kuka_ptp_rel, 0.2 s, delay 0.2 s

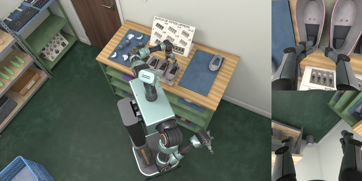R joints -21 9 140 7 -97 -67, 362 -253 166, 37 0 -93, 26 96 10, 126, tips 0 -75 146, 12 74 147, -12 74 147. L joints -6 59 84 68 -77 -57, 412 536 101, 9 -14 -99, -64 75 -17, 20, tips 0 19 146, 12 -18 147, -12 -18 146. Torso joints 876. Base. Camera -78 -557 1726, 5 50 -86, 94 -32 -14

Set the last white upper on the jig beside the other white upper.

R: PTP_REL {A1 -0.06, A2 0.14, A3 0.04, A4 0.10, A5 0.05, A6 0.11}
L: PTP_REL {A1 -0.34, A2 0.06, A3 0.95, A4 -0.83, A5 -0.13, A6 2.50}
L: GRIP(20.1)
